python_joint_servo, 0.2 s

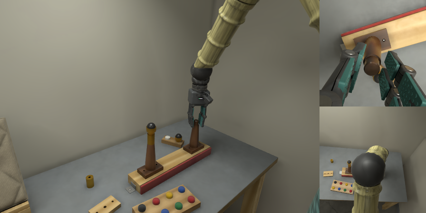R joints 147 -1 -18 111 17 -39 9, 681 -371 183, 1 -1 -100, 60 80 -1, 33. Torso joints 641. Camera 187 347 581, 66 -65 -36, -69 -72 3
arm.servo_j([2.562, -0.026, -0.319, 1.930, 0.297, -0.674, 0.156])
arm.gripper.move(0.033)
torso.move(0.641)

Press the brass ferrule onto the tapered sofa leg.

arm.servo_j([2.560, -0.029, -0.319, 1.930, 0.301, -0.673, 0.163])
